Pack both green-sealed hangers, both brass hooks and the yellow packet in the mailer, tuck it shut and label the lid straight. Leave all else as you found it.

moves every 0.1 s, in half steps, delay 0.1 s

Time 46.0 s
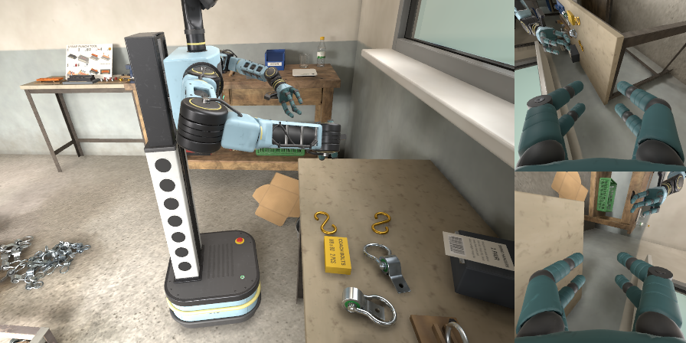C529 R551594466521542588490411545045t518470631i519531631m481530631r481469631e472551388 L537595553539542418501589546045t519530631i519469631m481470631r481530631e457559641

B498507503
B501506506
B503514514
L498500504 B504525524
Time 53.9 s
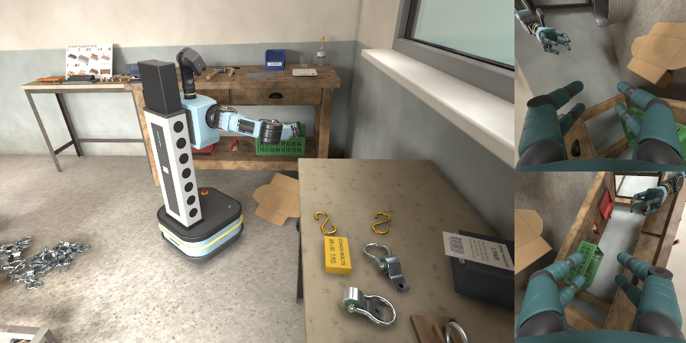C529 R522666658457542580463411527045t518470631i519531631m481530631r481469631e512620549 L454667714583542464470589535045t519530631i519469631m481470631r481530631e332628728

R499524499e499534499 L499526499e500532500
R499514499
hold
hold
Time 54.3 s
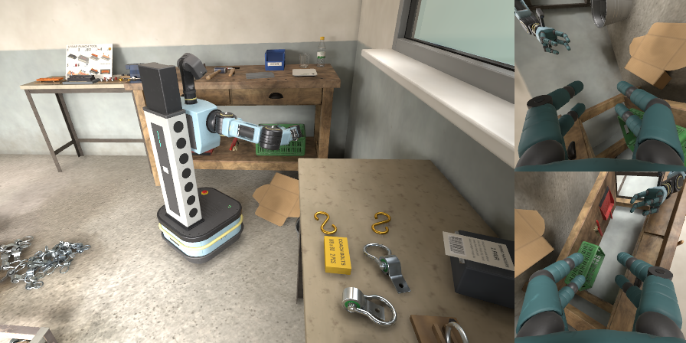C529 R522670658457542580463411527045t518470631i519531631m481530631r481469631e511626549 L454670714583542464470589535045t519530631i519469631m481470631r481530631e332634728

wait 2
R500502500 L500502500
R500508500e501508501 L499508499e500508500
R500516500e501516501 L499516499e500518500
R497528500e501528501 L497526500e500528500
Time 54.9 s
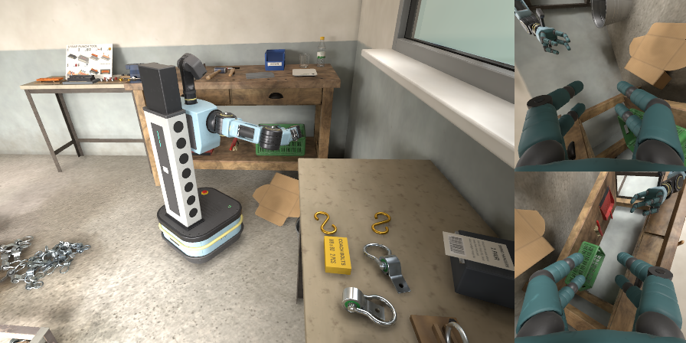C529 R522670658457542580463411527045t518470631i519531631m481530631r481469631e511627549 L454671714583542464470589535045t519530631i519469631m481470631r481530631e332634728

R497538500e500538500 L499538501e500540500
R497548500e500548500 L499548501e500550500
R500556500e501556501 L499558499e501556501
R500566500e503560503 L499568499e501562501
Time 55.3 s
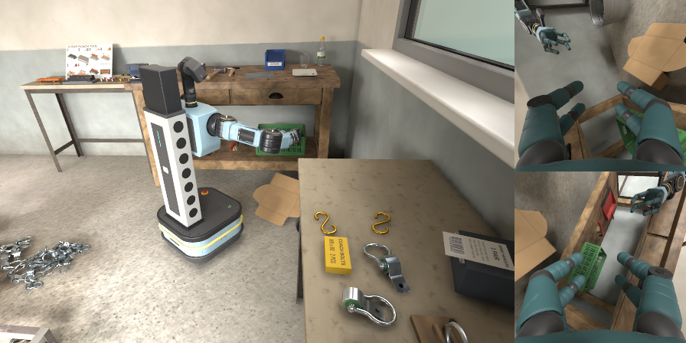C529 R521676658457542580463411527045t518470631i519531631m481530631r481469631e512632549 L454676715583542464470589535045t519530631i519469631m481470631r481530631e332640728

R499570499e503562503 L499570499e501564501
R499566499e501562501 L500566500e501564501
R499564499e501562501 L500564500e501564501
R499560499e500562500 L500560500e500562500
